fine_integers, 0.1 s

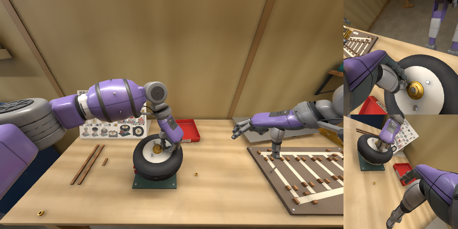R 416 -265 1070, 0 0 -100, 70 71 0, 96, tips 15 -12 123, 23 106 124, 6 106 125, -10 40 66. L 466 21 995, 14 22 -96, 50 82 26, 2, tips 18 -39 124, 24 -56 125, 5 -56 125, -10 -41 57. Base. Head 0 34. Camera 164 0 1359, 83 0 -56, 0 -100 0
41554,-26537,107007,11957,29010,-8,9600,1527,-1220,12288,2350,10605,12412,622,10638,12549,-972,4047,6597,46636,2123,99519,8214,29290,3914,222,1830,-3869,12366,2414,-5582,12512,523,-5600,12546,-1017,-4116,5740,0,0,0,12,6004

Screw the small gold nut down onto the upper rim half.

41613,-26561,106969,11962,29017,-3,9600,1499,-1198,12280,2343,10626,12452,673,10684,12530,-970,4048,6588,46683,2070,99319,14895,25888,3449,0,1430,-4269,12266,2314,-5182,12412,623,-5400,12446,-1015,-4121,5725,-20,-15,0,8,6003
